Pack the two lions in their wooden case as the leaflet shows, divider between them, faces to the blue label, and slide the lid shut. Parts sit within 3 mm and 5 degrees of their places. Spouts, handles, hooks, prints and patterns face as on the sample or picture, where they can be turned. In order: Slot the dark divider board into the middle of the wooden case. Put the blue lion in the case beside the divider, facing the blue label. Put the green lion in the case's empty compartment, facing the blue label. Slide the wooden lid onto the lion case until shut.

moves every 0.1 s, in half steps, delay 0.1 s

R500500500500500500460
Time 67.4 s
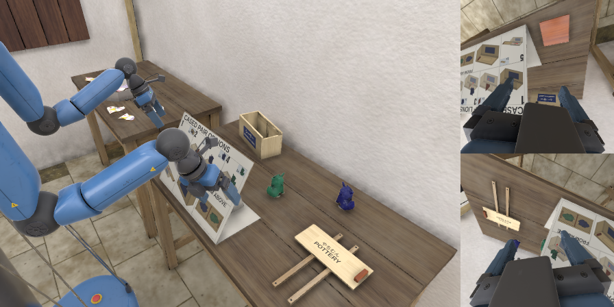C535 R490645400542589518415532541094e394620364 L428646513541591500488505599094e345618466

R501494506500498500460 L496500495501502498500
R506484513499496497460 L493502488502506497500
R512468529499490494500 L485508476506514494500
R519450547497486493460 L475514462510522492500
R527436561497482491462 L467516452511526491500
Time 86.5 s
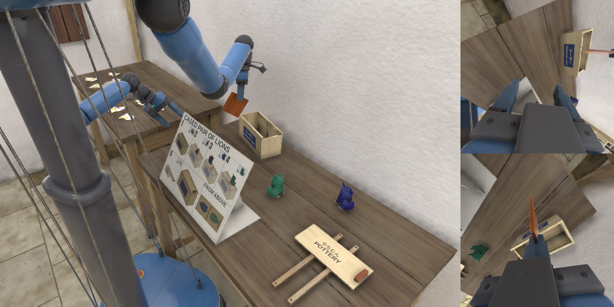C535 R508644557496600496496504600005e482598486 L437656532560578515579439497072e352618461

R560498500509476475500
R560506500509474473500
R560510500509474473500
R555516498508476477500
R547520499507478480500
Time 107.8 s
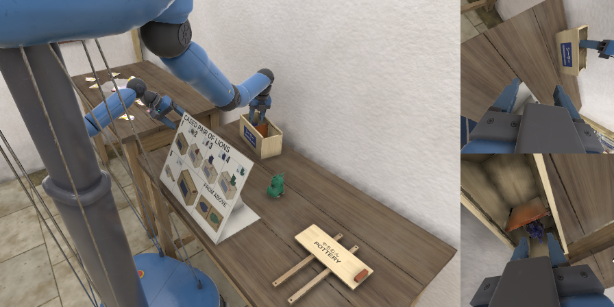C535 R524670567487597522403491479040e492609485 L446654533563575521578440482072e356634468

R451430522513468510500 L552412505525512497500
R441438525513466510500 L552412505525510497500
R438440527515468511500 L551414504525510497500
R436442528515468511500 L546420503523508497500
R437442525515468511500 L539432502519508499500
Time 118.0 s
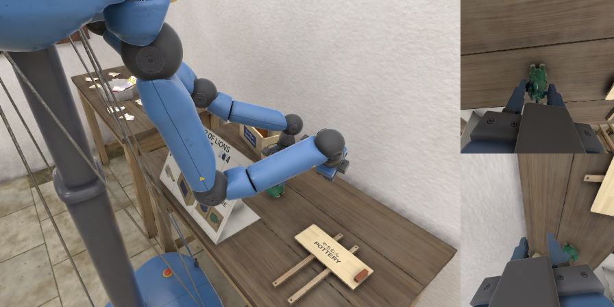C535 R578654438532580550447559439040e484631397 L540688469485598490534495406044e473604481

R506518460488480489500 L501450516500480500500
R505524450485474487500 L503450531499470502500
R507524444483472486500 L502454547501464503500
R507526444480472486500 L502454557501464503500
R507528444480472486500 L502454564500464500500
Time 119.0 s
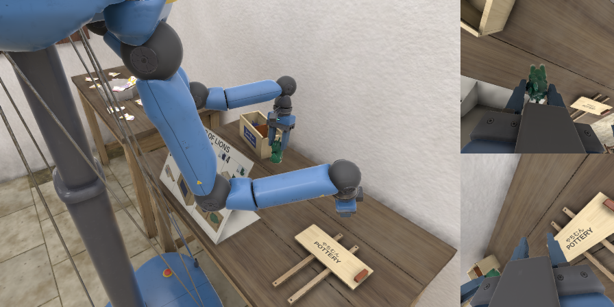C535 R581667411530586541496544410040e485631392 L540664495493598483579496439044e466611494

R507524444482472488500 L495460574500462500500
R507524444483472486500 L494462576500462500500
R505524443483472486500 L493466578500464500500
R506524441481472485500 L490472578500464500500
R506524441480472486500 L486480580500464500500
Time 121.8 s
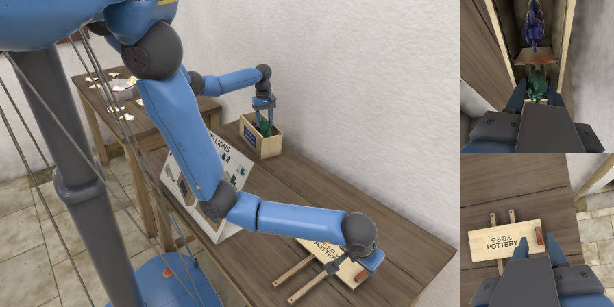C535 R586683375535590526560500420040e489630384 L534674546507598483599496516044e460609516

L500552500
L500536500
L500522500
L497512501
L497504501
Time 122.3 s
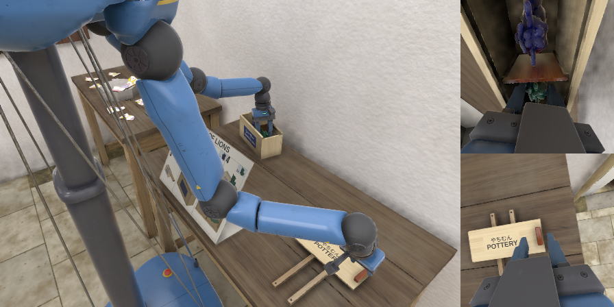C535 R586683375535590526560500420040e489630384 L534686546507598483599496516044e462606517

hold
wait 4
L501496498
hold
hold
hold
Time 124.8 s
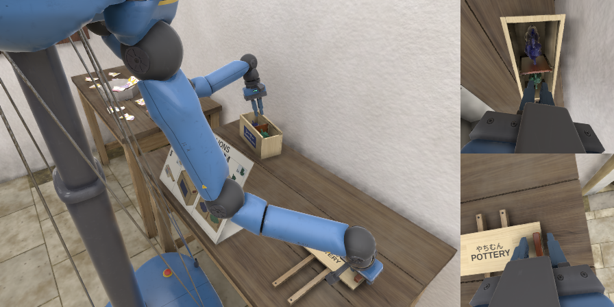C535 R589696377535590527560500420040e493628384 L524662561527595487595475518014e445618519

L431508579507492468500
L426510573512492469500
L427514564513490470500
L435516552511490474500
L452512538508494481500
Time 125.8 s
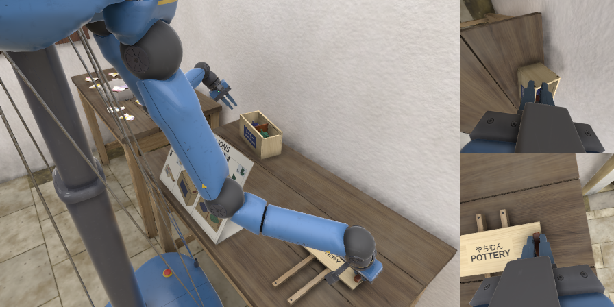C535 R589696377535590527560500420012e493628384 L500667585561579502577440522014e423627516

L500498500
R498490499e500490500 L500488500e500490500
R500472500e500474500 L500472500e500474500
R500458500e500462500 L500458500e500462500
R500450500e499460502 L498452499e500458500
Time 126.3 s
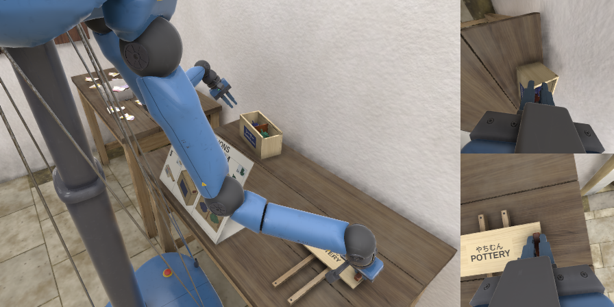C535 R589693377535590526560500420012e493626384 L500664585561579502577440522014e423625516

R498452499e499460502 L498452499e500458500
R498458499e500460500 L500458500e500460500
R500468500e502460501 L500468500e500460500
Re503472499 Le498474499
hold
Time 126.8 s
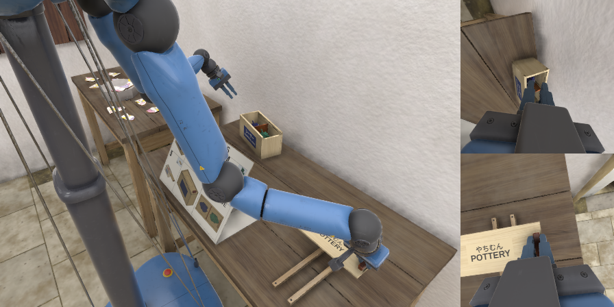C535 R589681377535590526560500420012e493614384 L500652585561579502577440522014e423613516

L500500500
hold
hold
R496496512500502500500 L504508505501502498500
R495492528 L508520510502502497500
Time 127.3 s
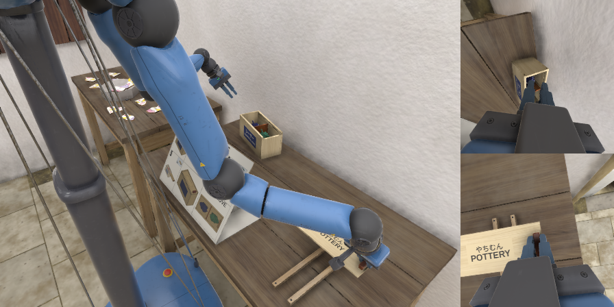C535 R589681377535590526559500420012e492613384 L500652585561579502577440522014e423612516

R494488554499504502500 L516538519506504495500
R490484578499504502500 L525556527508508491500
R486480595500506500500 L532572532510510490500
R484478601500506500500 L536578529512510489500
R483478605500506500500 L538572512512508489500
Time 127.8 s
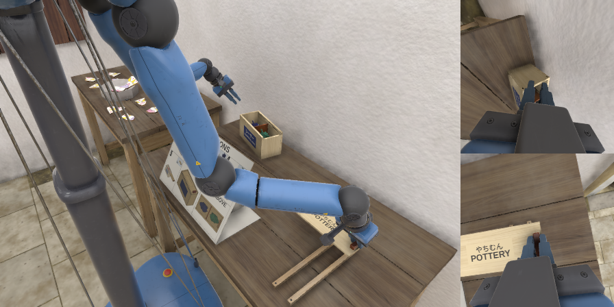C535 R587677393536590524556500417012e487616390 L505664591566575503574435514014e426609521

R483478602503506499500 L536560493510508492500
R481478601503506499500 L529538483508506496500
R480476600502506501500 L519520484
R477476601500506500500 L507508490501502498500
R479476602500506500500
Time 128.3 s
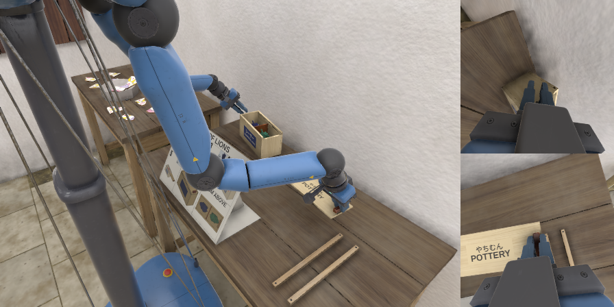C535 R582671422537590522551500414012e481617396 L514678590570571504571430504014e432605526

R477478603501506503500
R475480604501506503500 L500500500
R473484603499506502500
R471488602499506502500
R468498599502506501500
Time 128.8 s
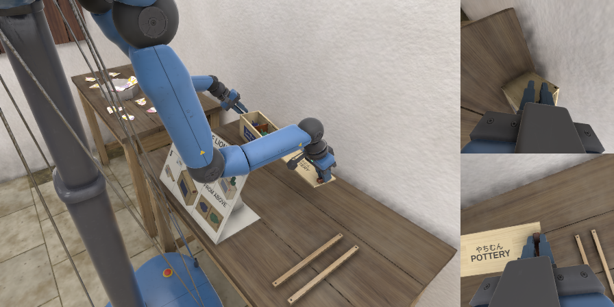C535 R575666450538591518545499411012e481617403 L514679590571571504570429504014e432605526

R466508595502508501500
R466520588501506498500
R468530575502504497500
R476528549502504497500
R486520527
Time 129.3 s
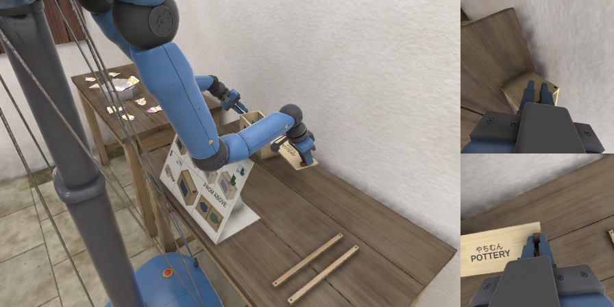C535 R565670477540590516539499408012e483615413 L514679590571571504570429504014e432605526

R495510511
R499502502
hold
hold
hold
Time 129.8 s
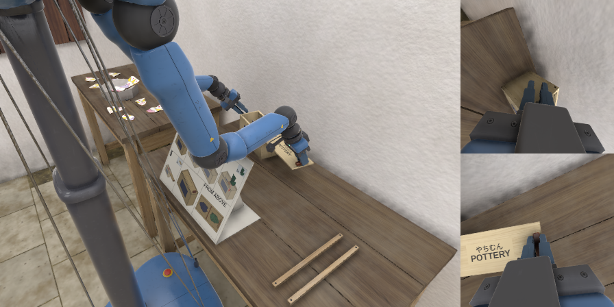C535 R564672479540590517539500408012e483614414 L514679590571571504570429504014e432605526

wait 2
R495498507501500498500
R494498513
R493500514
R494502513502498501500
R495502514
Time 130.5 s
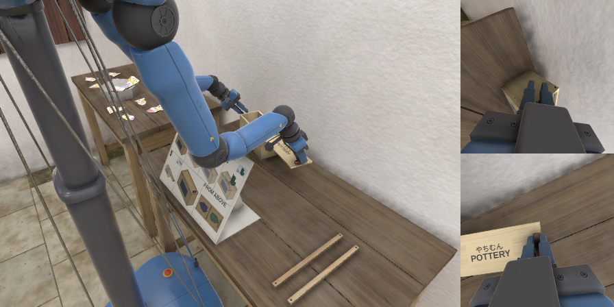C535 R563672481541590517539500408012e483614415 L514678590571571504570429504014e432605526

R495502514
R493500514
R493498514
R495498511
hold
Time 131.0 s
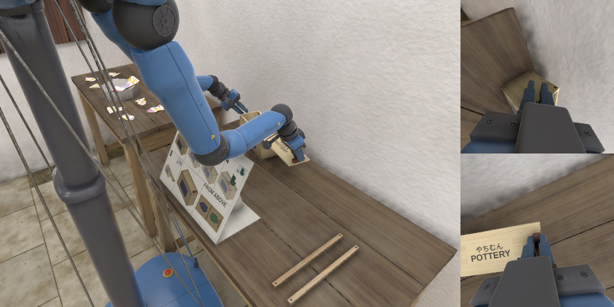C535 R562673485540590518540500408012e483614417 L514678590571571504570429504014e432605526

hold
hold
L504498491
L507498483
R497498505 L505500482
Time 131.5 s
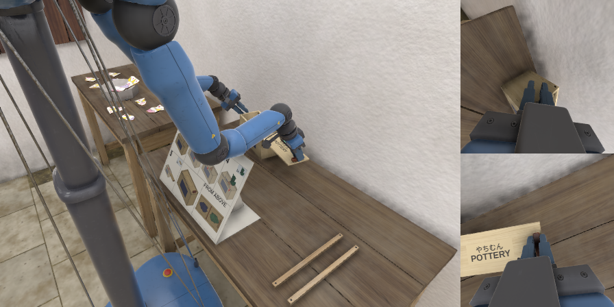C535 R561673486540590518540500408012e483614417 L514679588571571503571429504014e432605526

R493498514 L505500486
R485500529
R481500542
R478498553500500500500
R475500558
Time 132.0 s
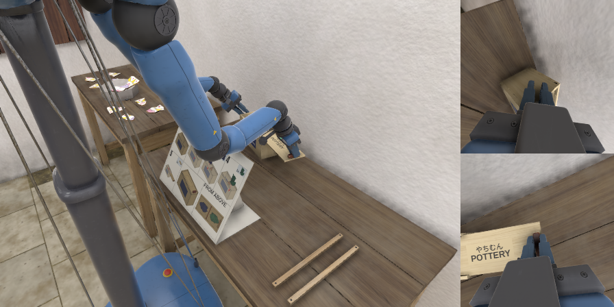C535 R558673493540590518539500408012e484612420 L515679586571571504570429504014e431607523

R474498560
R474498560
R474500560
R474500560
R474498560
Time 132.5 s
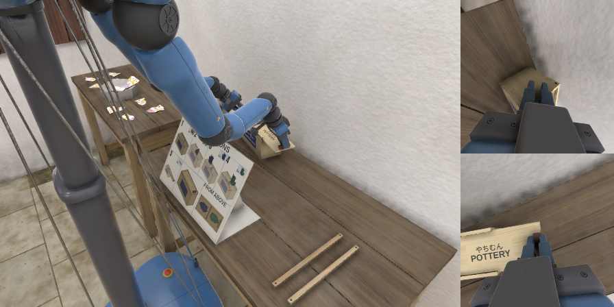C535 R550673511541590517539500408012e486606433 L515679586571571504570429504014e431607523

R474498560
R474498560
R475498558
R476498552
R482498541
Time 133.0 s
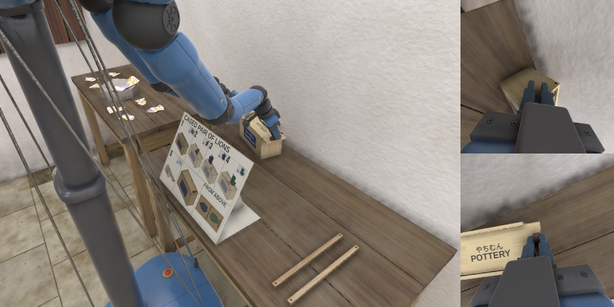C535 R544673526541590517539500408012e487599445 L515679586571571504570429504014e431607523

R487498530
R491498520
R494500513
R496500509
hold
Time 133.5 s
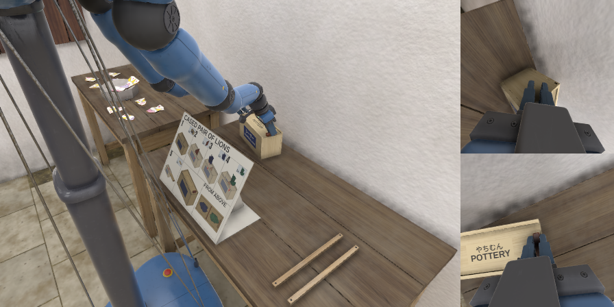C535 R541673532541590517539500408012e487592453 L515679586571571504570429504014e431607523

R499498502
hold
hold
hold
R500498500500500500519
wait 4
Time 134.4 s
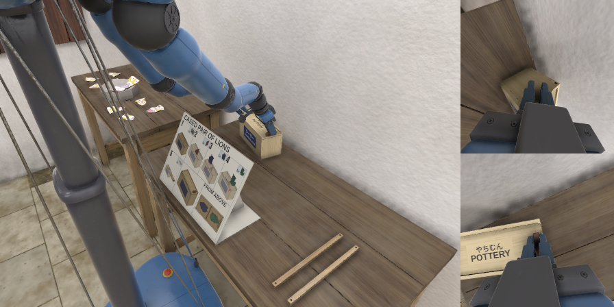C535 R541673533541590517539500408023e488591454 L515679586571571504570429504014e431607523

hold
R500494500 L498496503
R500484500 L496490509
R499466497500500500540 L488478514500498500540
R496444492500500500540 L478462514500498500540
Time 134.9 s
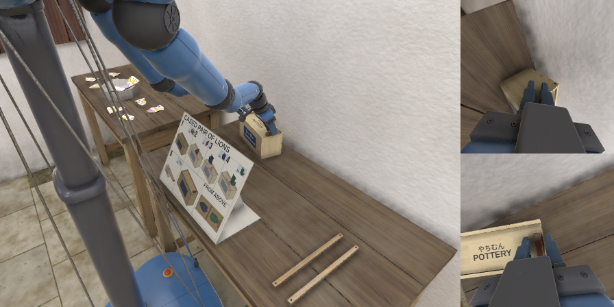C535 R541671533540590518539500408031e487592453 L515678587571571504570429504014e431607524

R488432479500500500540 L467450499500500500540
R475430459498500499540 L460442473500502500540
R468434444498500499540 L457440456500500500540
R469442442500500500540 L460444456500500500540
R474454453500500500540 L470456462500500500540
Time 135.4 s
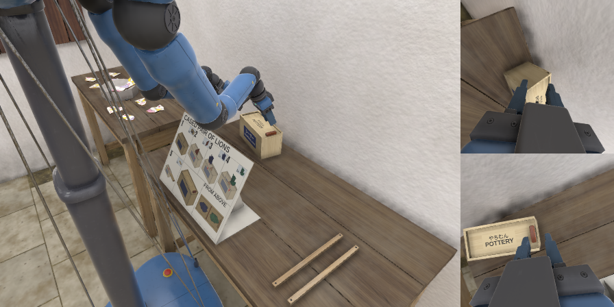C535 R537654525541590517539500408031e482603441 L506664584571571504571429504047e423613514

R483472469500500500540 L481472475500500500540
R491486484499500502540 L491486489
R498494496497500501527 L497496498
L500500500
hold
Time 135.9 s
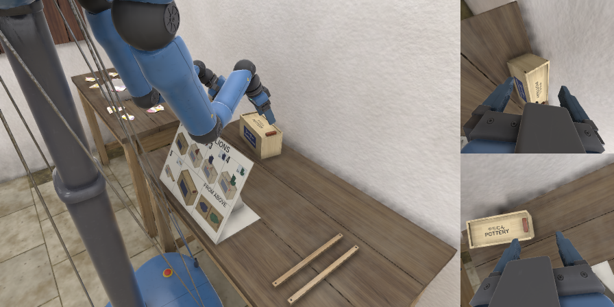C535 R533646517540590518539500408081e479608434 L501657578571571504571429504094e418616507

hold
hold
hold
hold
hold
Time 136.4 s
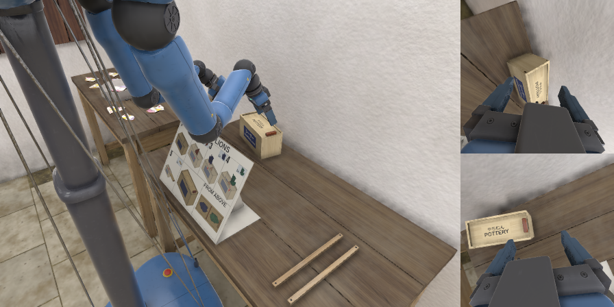C535 R533646517541590517539500408094e479608435 L501657578571571504571429504094e418616507

hold
R498500499
hold
hold
hold
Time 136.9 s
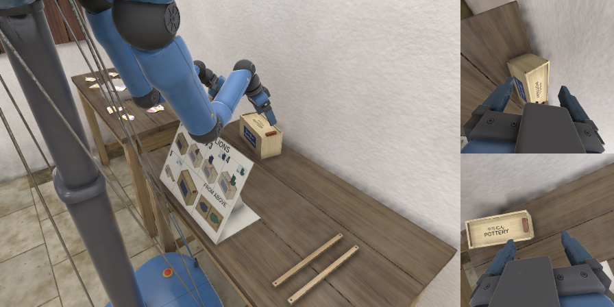C535 R532647517541590517539500408094e478608435 L501657578571571504571429504094e418616507

hold
hold
hold
hold
hold
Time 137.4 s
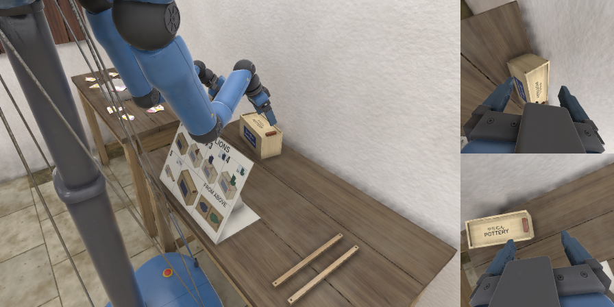C535 R532647517541590517539500408094e478608435 L501657578571571504571429504094e418616507

hold
hold
hold
hold
hold
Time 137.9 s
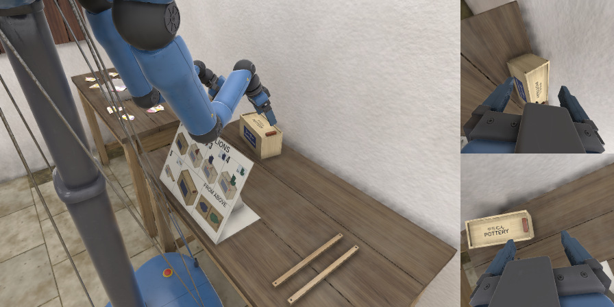C535 R532647517541590517539500408094e478608435 L501657578571571504571429504094e418616507

done
